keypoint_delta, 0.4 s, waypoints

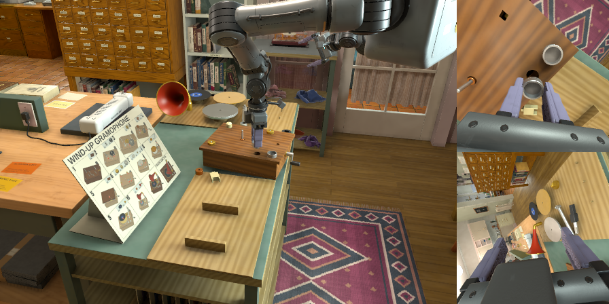R 330 453 1674, -63 47 61, 39 88 -27, 94. L 98 656 1258, 0 100 0, 13 0 -99, 34. Base. Camera 798, 0 49 87, 100 1 0

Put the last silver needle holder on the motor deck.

R500500500 L502501502496501532505501467 B500500500
